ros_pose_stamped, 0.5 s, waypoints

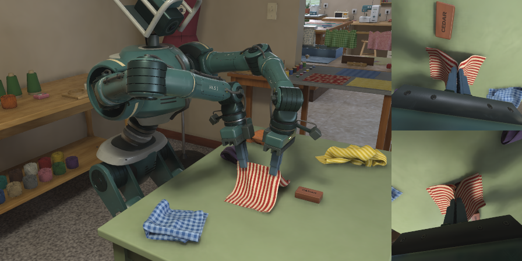R 413 -80 887, 24 2 -97, 0 100 2, 3. L 506 -79 888, -12 0 -99, 0 -100 0, 4. Base. Camera 849 -977 1362, -52 78 -35, 83 55 -2
right_pose: {position: {x: 0.4133, y: -0.0796, z: 0.8869}, orientation: {x: 0.002, y: 0.993, z: 0.011, w: 0.122}}
right_gripper: {position: 0.0027}
left_pose: {position: {x: 0.5063, y: -0.0786, z: 0.8880}, orientation: {x: 0.998, y: 0.002, z: -0.058, w: 0.001}}
left_gripper: {position: 0.0037}
base: {forward: 0.0000, left: 0.0000, turn_left: 0.000}

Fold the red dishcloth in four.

right_pose: {position: {x: 0.4132, y: -0.0795, z: 0.9323}, orientation: {x: 0.002, y: 0.993, z: 0.011, w: 0.122}}
right_gripper: {position: 0.0058}
left_pose: {position: {x: 0.5063, y: -0.0784, z: 0.9332}, orientation: {x: 0.998, y: 0.001, z: -0.058, w: 0.001}}
left_gripper: {position: 0.0000}
base: {forward: 0.0000, left: -0.0002, turn_left: 0.000}
